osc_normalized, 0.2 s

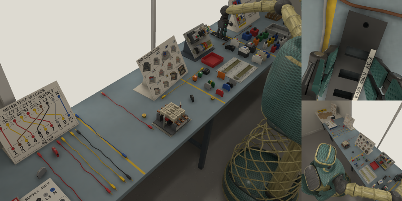R 880 -604 21, 0 0 -100, 6 100 0, 52. Base. Camera -220 1507 1298, 51 -54 -67, -73 -68 0

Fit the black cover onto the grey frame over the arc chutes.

[-0.002, -0.003, 0.181, 0.000, 0.000, 0.000, 0.18, 0.000, 0.000, 0.000]
